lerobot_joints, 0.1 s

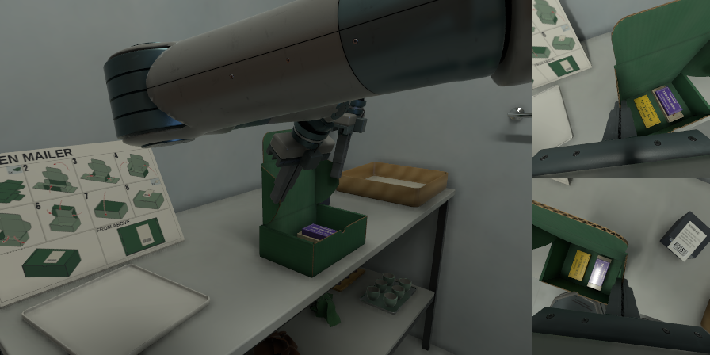R joints 92 32 -101 94 85 -73 42, 682 -152 938, 15 6 -99, 36 -93 -1, 2. L joints 76 32 -88 118 44 -85 82, 642 92 928, 54 -5 -84, -8 -100 1, 2. Torso joints 732. Base. Camera 55 605 1161, 75 -61 -24, -63 -78 1
{"right_j1.pos": 92.0, "right_j2.pos": 32.5, "right_j3.pos": -101.0, "right_j4.pos": 93.7, "right_j5.pos": 84.7, "right_j6.pos": -72.6, "right_j7.pos": 41.6, "right_grip.pos": 1, "left_j1.pos": 75.5, "left_j2.pos": 31.7, "left_j3.pos": -88.2, "left_j4.pos": 117.6, "left_j5.pos": 43.7, "left_j6.pos": -85.4, "left_j7.pos": 82.4, "left_grip.pos": 1, "t1.pos": 731.6, "forward.pos": 0.0, "left.pos": 0.0, "turn_left.pos": 0.0}

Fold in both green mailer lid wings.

{"right_j1.pos": 92.1, "right_j2.pos": 30.2, "right_j3.pos": -101.1, "right_j4.pos": 94.2, "right_j5.pos": 82.7, "right_j6.pos": -74.6, "right_j7.pos": 57.2, "right_grip.pos": 0, "left_j1.pos": 74.7, "left_j2.pos": 25.4, "left_j3.pos": -86.9, "left_j4.pos": 114.0, "left_j5.pos": 43.6, "left_j6.pos": -95.1, "left_j7.pos": 93.8, "left_grip.pos": 0, "t1.pos": 731.5, "forward.pos": 0.0, "left.pos": -0.1, "turn_left.pos": 0.0}
